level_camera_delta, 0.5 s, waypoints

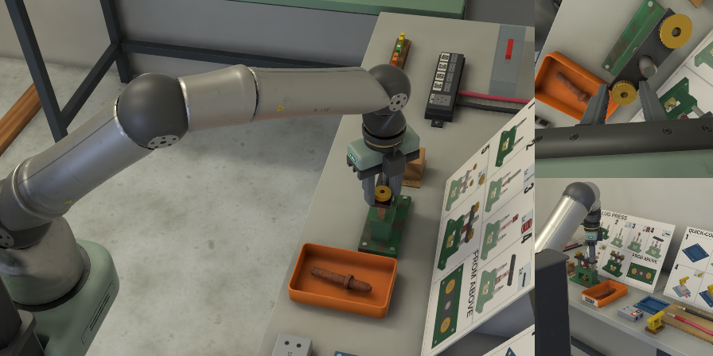R 119 999 962, 0 100 0, 91 0 41, 38. Base. Camera 1132, -5 70 71, 100 8 0

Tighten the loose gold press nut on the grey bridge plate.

R500501500500375500500
